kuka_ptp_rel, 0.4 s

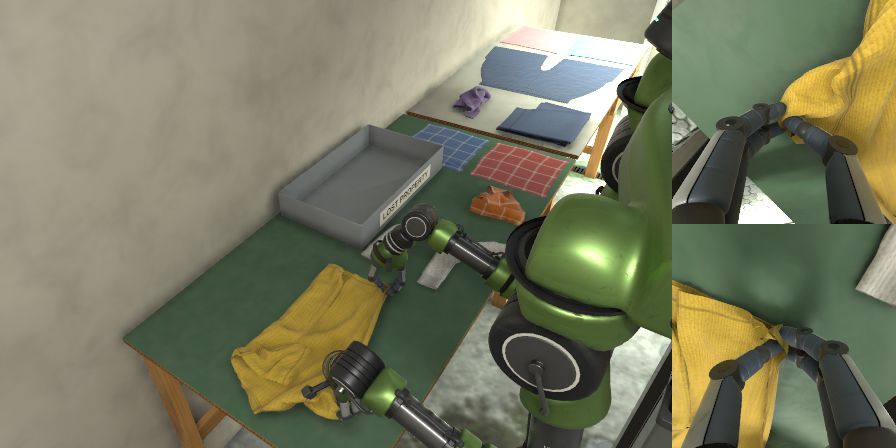R joints -4 2 108 17 -73 154, 528 -162 25, 0 0 -100, -87 -50 0, 0, tips 0 -9 144, 12 3 146, -12 2 146. L joints 1 -15 125 20 -75 150, 419 189 30, 1 0 -100, 87 -50 1, 0, tips 0 8 144, 12 -5 146, -12 -4 146. Torso joints 601. Base. Camera 39 663 1004, 48 -61 -62, -80 -59 -4

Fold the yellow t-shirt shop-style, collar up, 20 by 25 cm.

R: PTP_REL {A1 -0.45, A2 -0.44, A3 -0.03, A4 -0.71, A5 0.89, A6 1.17}
R: SET_thumb({thumb_x 0.0, thumb_y -5.9, thumb_z 3.8})
R: SET_index({index_x 0.0, index_y 7.4, index_z 3.3})
R: SET_middle({middle_x 0.0, middle_y 6.5, middle_z 3.8})
L: PTP_REL {A1 -0.81, A2 -1.05, A3 -0.01, A4 -0.37, A5 1.27, A6 0.37}
L: SET_thumb({thumb_x 0.0, thumb_y 5.4, thumb_z 5.2})
L: SET_index({index_x 0.0, index_y -5.5, index_z 3.9})
L: SET_middle({middle_x 0.0, middle_y -6.2, middle_z 3.3})
